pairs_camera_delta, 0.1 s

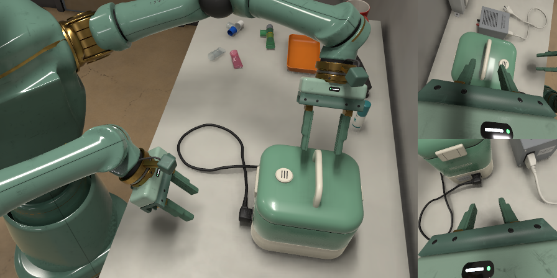R -40 127 786, 66 54 53, -13 77 -62, 50. L 208 12 728, -11 97 21, -99 -13 9, 50. Camera 796, 0 -64 -77

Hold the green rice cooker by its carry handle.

R: position x=+6 y=+1 z=+3 rotation rx=-0.5 ry=+0.5 rz=-1.8 | L: position x=+3 y=+8 z=-4 rotation rx=-1.5 ry=+1.0 rz=+0.5
